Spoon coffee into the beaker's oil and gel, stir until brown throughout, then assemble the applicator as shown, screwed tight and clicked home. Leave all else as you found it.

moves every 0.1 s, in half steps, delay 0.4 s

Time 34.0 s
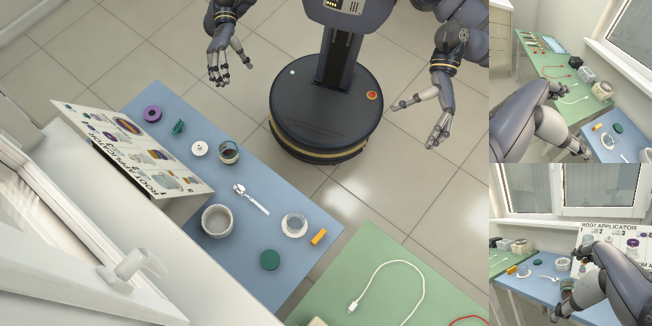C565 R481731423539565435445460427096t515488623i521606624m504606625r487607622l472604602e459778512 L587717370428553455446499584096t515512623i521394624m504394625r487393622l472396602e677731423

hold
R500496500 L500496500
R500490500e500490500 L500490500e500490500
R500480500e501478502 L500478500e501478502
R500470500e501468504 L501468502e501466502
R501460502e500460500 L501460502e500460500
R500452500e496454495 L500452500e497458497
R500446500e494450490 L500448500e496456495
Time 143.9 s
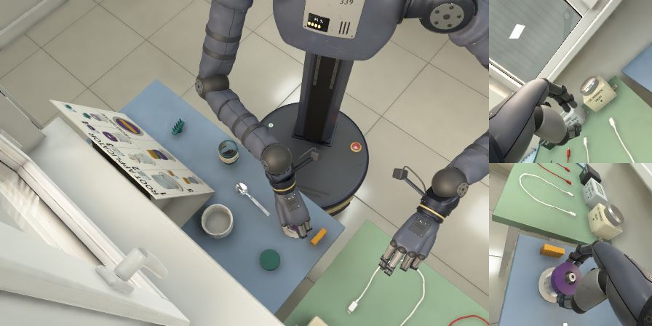C565 R519771330501600500538500408052t514514624i524580625m506580625r490543556l478542550e464735417 L570744295479584451563550559026t514474624i523433625m506433625r490460566l479461560e658706382

R497510499501580502500e521478446
R497508499501560502500e515480453
R497502499501532502500e503486469
R497498499501506502500t504523496i499490499m500489498
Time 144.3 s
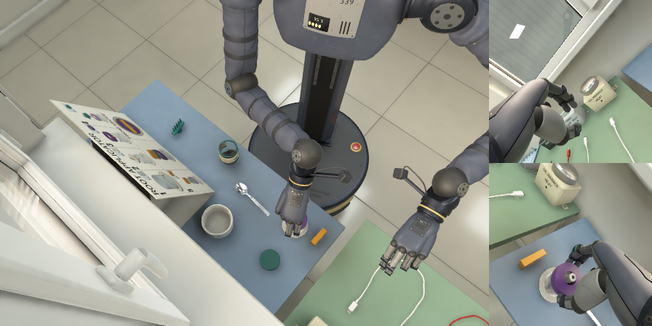C565 R520772330501600500459500409052t514513624i524580625m506580625r490543556l478542550e483740420 L570744295479584451563550559026t514474624i523433625m506433625r490460566l479461560e658706382

R497498499t501508500i500496500m500496500e488494492
Rt499499500i500501500m500501500
Rt498498500i500502500m500502500
Rt499497500i499503500m500503500
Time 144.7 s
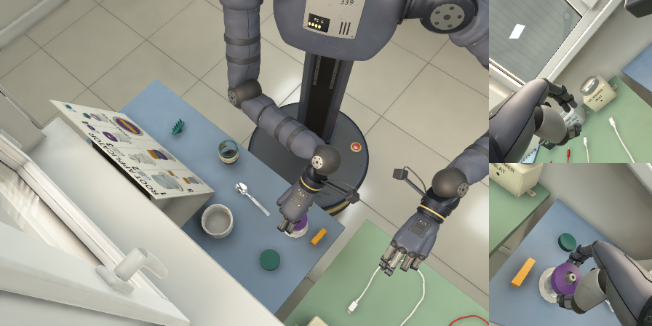C565 R519771330501600500430500429052t515513624i523580625m506580625r490543556l478542550e486737410 L570744295479584451563550559026t514474624i523433625m506433625r490460566l479461560e658706382

Rt499496500i499504500m500504500
Rt500488500i500511500m500511500r500498504l500498504
Rt500491500i501509500m500509500l500499503
Rr500498507l501498506
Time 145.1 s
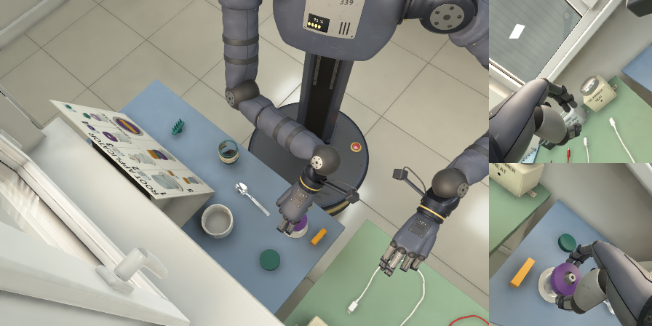C565 R519771330500600500431500428057t515511624i524582625m506582625r490543556l478542550e484736409 L570744295479584451563550559026t514474624i523433625m506433625r490460566l479461560e658706382

Rt501499500r500500504l501499502
Rt501501500r500500502l501498503
Rr500500502l501499503
hold
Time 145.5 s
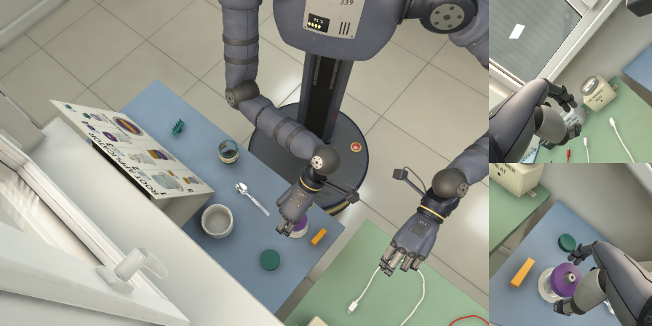C565 R519771330500600500431500428076t514501624i524592625m506592626r490541559l478540553e484736409 L570744295479585451563550559026t514474624i523433625m506433625r490460566l479461560e658706382

Rr500500502l500500502
Rr500500502
R500496500l500501501
R500488500r500499501
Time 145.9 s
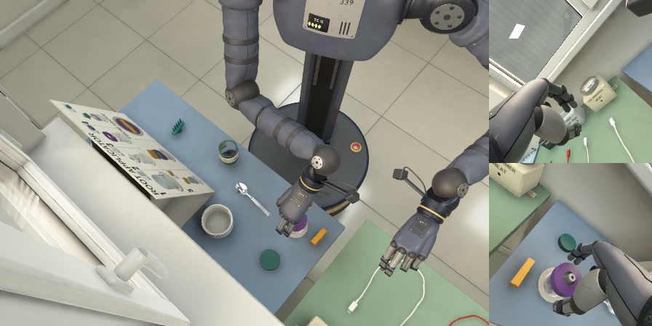C565 R519771330500600500431500428076t515501624i524592625m506592625r490541563l479538558e484736409 L570744295479585451563550559026t514474624i523433625m506433625r490460566l479461560e658706382

R500478500500496500500e483492485
R497472497500476500500e451486481
R493474494500448500500e429486490
R496484495500420500500e413486503
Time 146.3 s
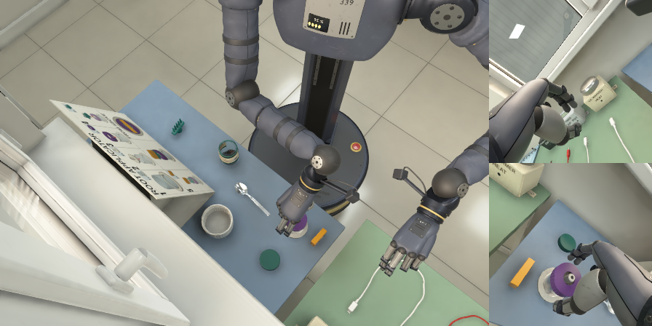C565 R519771330500600500431500428076t515501624i524592625m506592625r490541565l479539559e484736409 L570744295479585451563550559026t514474624i523433625m506433625r490460566l479461560e658706382

R502494499500400500500e400478510
R503500501502390499500e405474510
R503500501502386499500
R504500500499386498500
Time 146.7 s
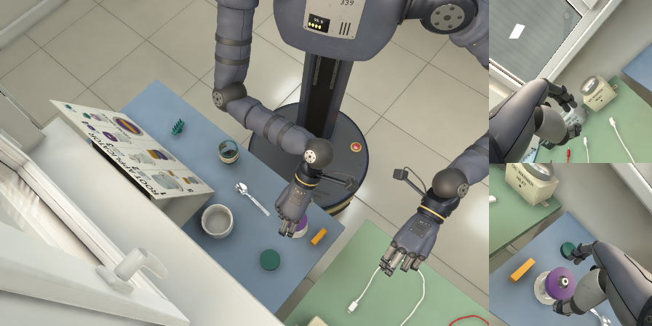C565 R519766329500600500452500412076t515501624i524592625m506592625r490540566l479539559e476734407 L570744295479585451563550559026t514474624i523433625m506433625r490460566l479461560e659706382

R503498501499390496500
R501498502500396496500
R500498500501400497500
R502498499499402498500
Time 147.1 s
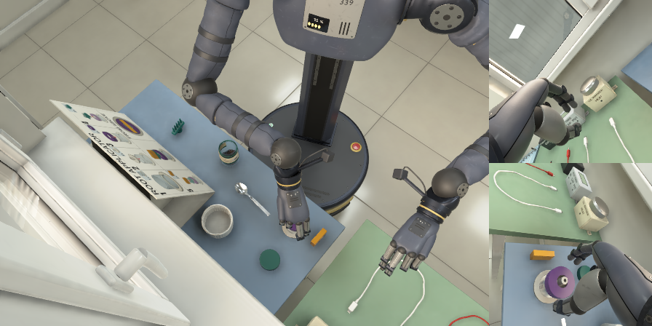C565 R519765329498600501531501405076t515501624i524592625m506592625r490540566l479539559e456728408 L570744295479584451563550559026t514474624i523433625m506433625r490460566l479461560e659706382

R503498501499402498500
R501498504501400497500
R501498504502394499500
R501498502502398499500
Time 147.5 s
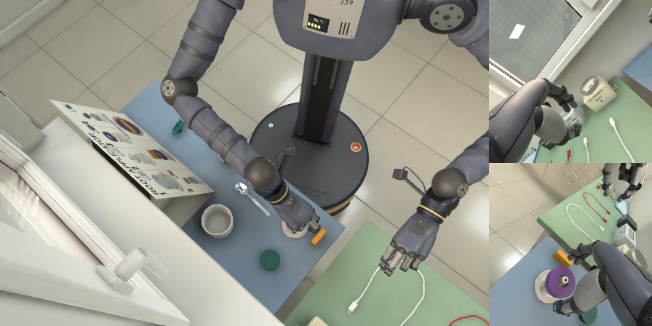C565 R520765330499600500588501453076t515501624i524592625m506592625r490540566l479539559e446715400 L570744295479584451563550559026t514474624i523433625m506433625r490460566l479461560e659706382

R503500501502416499500
R501500502502444499500
R501498502500474500500e521484483
hold
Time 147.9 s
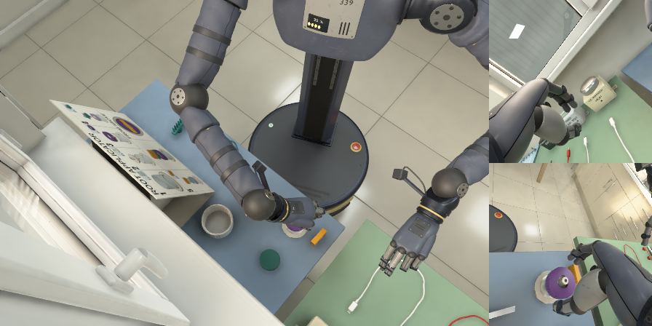C565 R520765330499600499599501517076t515501624i524592625m506592625r490540566l479539559e454708388 L570744295479585451563550559026t514474624i523433625m506433625r490460566l479461560e659706382

R498500501
hold
hold
R500514500
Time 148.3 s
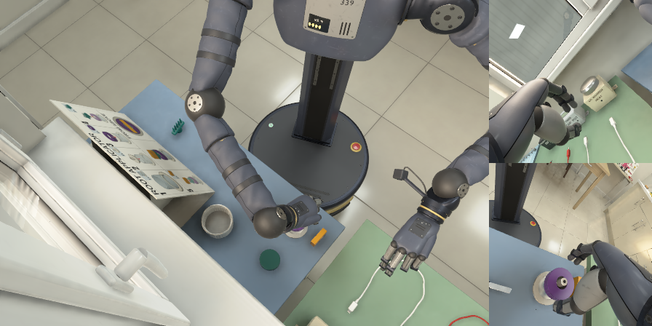C565 R520765331500600500582500557076t515501624i524592625m506592625r490540566l479539559e464704380 L570744295479585451563550559026t514474624i523433625m506433625r490460566l479461560e659706382

R500528500
R502530499
R502520499t500504500i500496500m500496500
R500510500t500505500i500495500m500495500
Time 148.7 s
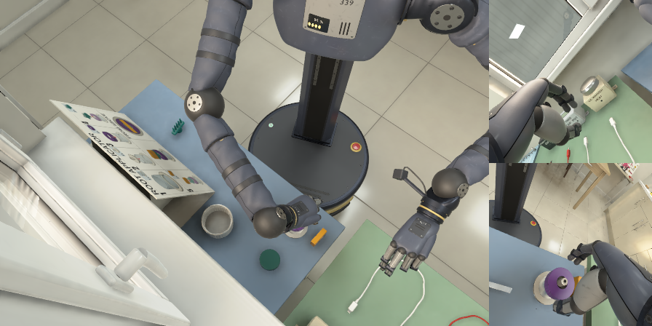C565 R520765331500600500582500557076t515501624i524592625m506592625r490540566l479539559e464704380 L570744295479585451563550559026t514474624i523433625m506433625r490460566l479461560e658706382

Rt500505500i500495500m500495500
Rt500505500i500495500m500495500
Rt500505500i500495500m500495500
Ri500495500m500495500
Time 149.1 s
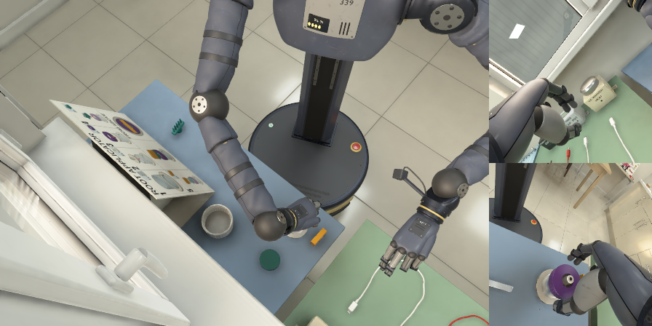C565 R520771331500600500582500557073t515503624i524590625m506591625r490540566l479539559e466705380 L570744295479585451563550559026t514474624i523433625m506433625r490460566l479461560e658706382

Rt500499500i500495500m500495500
Ri500495500m500495500
Ri500495500m500495500
Ri500495500m500495500
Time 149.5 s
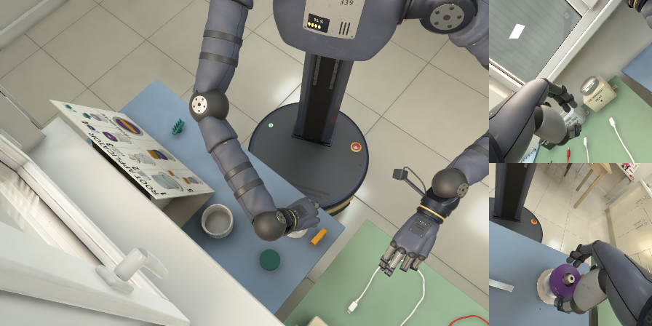C565 R520771330500600500582500557061t515508624i524584625m506584625r490540566l479539559e466706380 L570744295479585451563550559026t514474624i523433625m506433625r490460566l479461560e658706382

Ri500495500m500495500
R500500500t500505500i500498500m500498499
Rt501518499i499494499m500494498r500500498l500500498
Rt501529497i499490498m500489497r500500497
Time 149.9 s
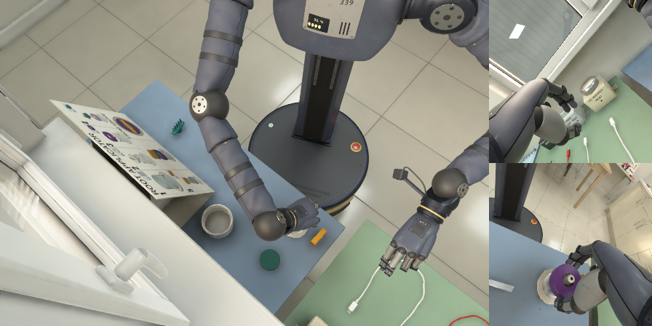C565 R520771331500600500582500557057t515506624i524578625m506579626r490540566l479539559e466706380 L570744295479585451563550559026t514474624i523433625m506433625r490460566l479461560e659706382

R500500500500504500500t502531495i498487497m500487496l501500497
R502504499500522500500t502531495i498484497m500484496r500500497
R502508499500544500500r500500497l501501498
R499510498500570500500l500500498
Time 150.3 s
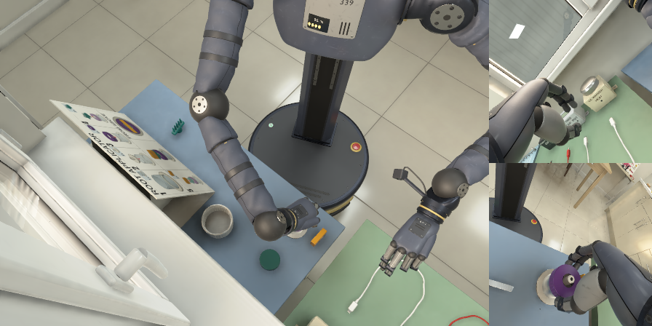C565 R520771330500600500582500557053t515508624i524576625m506577625r490540565l479539558e467706380 L570744295479585451563550559026t514474624i523433625m506433625r490460566l479461560e659706382

R499512496500590500500r500500497l500500498e431528554 L500500500
R497512497500598500500
R497512497500598500500m499485496r500501497l500501498
R497512497499596498500e466540561
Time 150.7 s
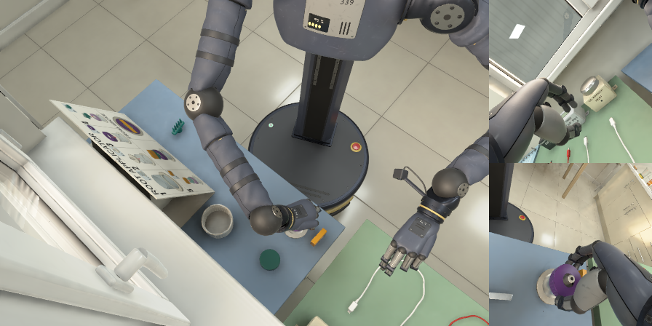C565 R520771330500600500593500537052t515509624i524576625m507576625r490540561l479540556e463707383 L570744295479584451563550559026t514474624i523433625m506433625r490460566l479461560e659706382

R497512497499596498500e487552564
R495512498500596500500t502531494r499501499l500501498e506554558
R495512498500594500500e525556550
R495512498500596500500
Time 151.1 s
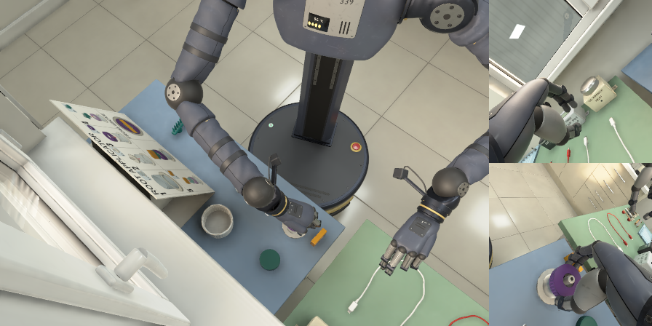C565 R520771330499600500595501468052t515509624i524576625m506576625r491540558l479540553e449712394 L571744295479584451563550559026t514474624i523433625m506433625r490460566l479461560e659705382

R496512500500598500500i499486497r500501499
R494512500501600502500e572546525
R494512500503600501500e580536511
R494512500501600502500e590530505
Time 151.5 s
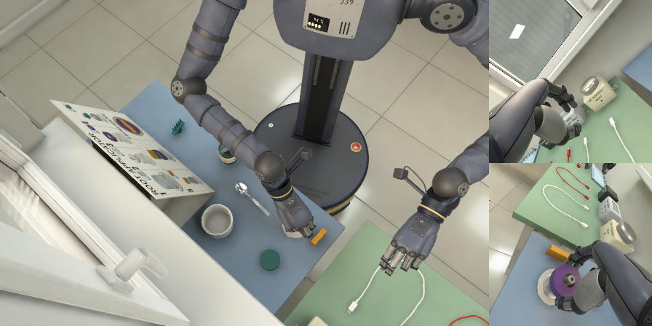C565 R520772329500600500553500415052t515509624i524575625m506576625r490541557l478541551e450723406 L571744295479584451563550559026t514474624i523433625m506433625r490460566l479461560e659706382

R494510502501600502500e598522497
R494510502501586502500
R495510504503566501500e563502485
R497504503503536501500e529496486
